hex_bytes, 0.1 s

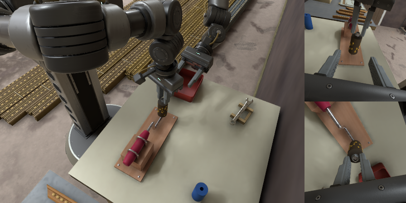R 38 548 445, 1 100 0, -66 0 75, 20. L 110 552 533, -59 34 -73, -78 0 63, 60. Base. Camera 682, 0 79 62, 100 0 0

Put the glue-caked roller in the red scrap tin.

8008008008027FF81AD13800800800800800800740800800800
